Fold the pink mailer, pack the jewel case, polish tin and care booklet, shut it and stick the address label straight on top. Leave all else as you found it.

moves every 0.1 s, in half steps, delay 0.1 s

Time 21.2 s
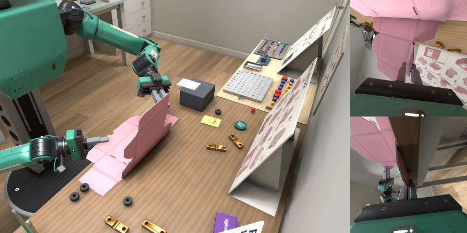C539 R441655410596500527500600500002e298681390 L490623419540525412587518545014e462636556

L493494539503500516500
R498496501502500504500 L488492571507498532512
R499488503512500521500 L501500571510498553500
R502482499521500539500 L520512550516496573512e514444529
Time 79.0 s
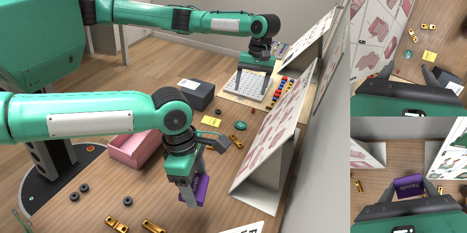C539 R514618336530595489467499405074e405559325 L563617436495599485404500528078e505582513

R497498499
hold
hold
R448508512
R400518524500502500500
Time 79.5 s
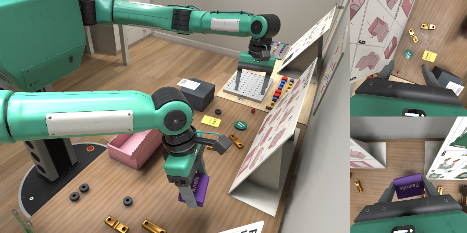C539 R510619337530595489467499406074e402559323 L563617436495599485404500528078e505582513

R380522527
R381524529503502501500
R386524531
R386524531501502502500e428500471
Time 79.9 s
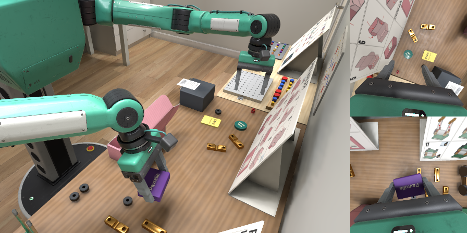C539 R485624343531594489466500406074e383559312 L563617436495599485404500528078e505582513

R383524530
R383522530501502502500
R386522535501504502500
R394522547501504502500
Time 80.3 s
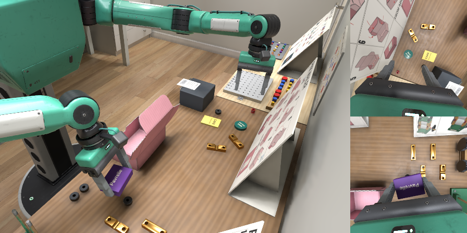C539 R460630349530595488464500407074e366561307 L563617436495599485404500528078e505582513

R423514575501504502500
R459506602501504502500e548492512
R488502617501506502500
R507500619501506502500
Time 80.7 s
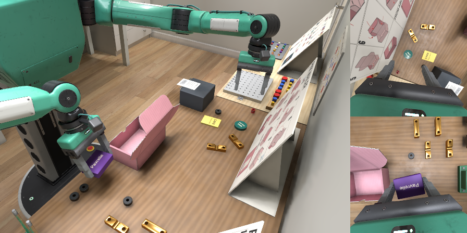C539 R449632369529595487460500408074e373560309 L563617436496599485404500528078e505582513

R534500610501506502500
R559498598500506500500
R571500592502506499500e620502568
R569506587502506499500e604504567
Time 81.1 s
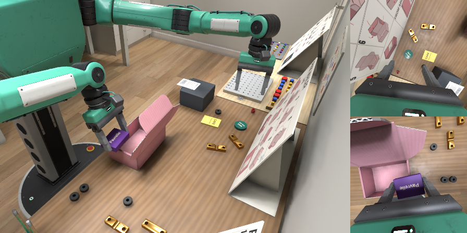C539 R459632389528595486456499410074e393560317 L563617436495599485404500528078e505582513

R543534552502504499500
R516564514
R502580495
R501578493
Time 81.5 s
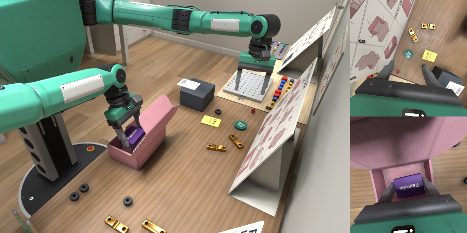C539 R467642399527595486454500411074e408564327 L563617436495599485404500528078e505582513

R501554497
R499528498500500500513
R497510499
hold
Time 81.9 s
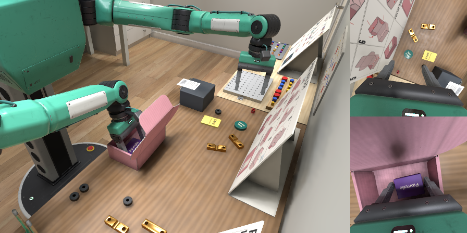C539 R468653398527595486454500411087e409572328 L563617436495599485404500528078e505582513

hold
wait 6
R500500500
hold
hold
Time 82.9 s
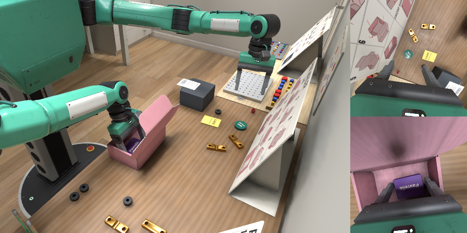C539 R468653398527595486454501411087e409573328 L563617436495599485404500528078e505582513

R498498501
hold
R498492501 L497506499500500500497
R496462500 L494544496
R496430500 L490586494500500500497
R496416502 L490606494
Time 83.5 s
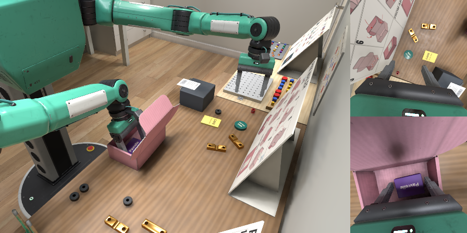C539 R468650398527595486454501411087e409571328 L563621436495599485404500528075e505584513

R492418497501504502482 L492608493499502498494
R467432469510530511500e464464477 L493608495
R444448440521558521474e438480459 L493600495500500500496
R441456429526570525500e425492452 L494562496
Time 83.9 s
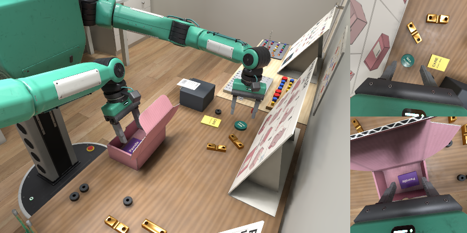C539 R463631394520597487441502420059e400560322 L561649435495599485404500529062e502598513

R450456429527572527495 L495524498501500497480
R466454434527574527500
R483454442526574525500 L497500504500500500500
R501456446526572525500 L499500503500500500492
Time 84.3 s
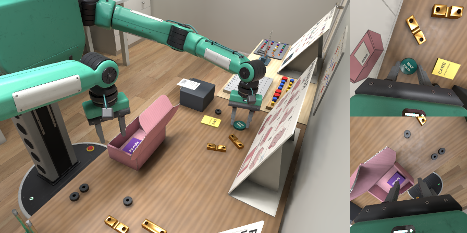C539 R454622379498600503407499463050e385560314 L561654434496599485404501529047e501600513

R515456448527570527500e478498491 L498500501500500500500
R534458450527570527500
R553464454526572525500 L498494501
R582476458523568524500 L498462501
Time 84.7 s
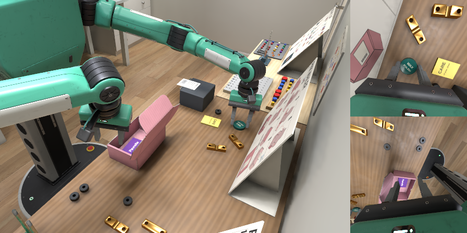C539 R460612367487595528403482515050e383560312 L561654434496599485404500529046e501600513

R598488464521560521500 L498426501
R566494481512538512500 L498408501e512456497
R520498495 L498412501
L496442502
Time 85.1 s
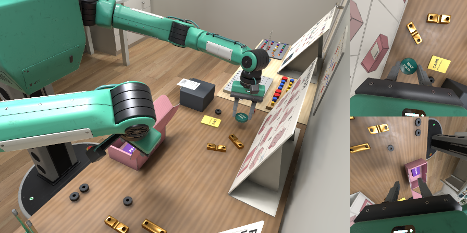C539 R475610361487588545417465544050e390562316 L561642434496599485404500529046e503594514

hold
hold
R501500502500500500500
hold
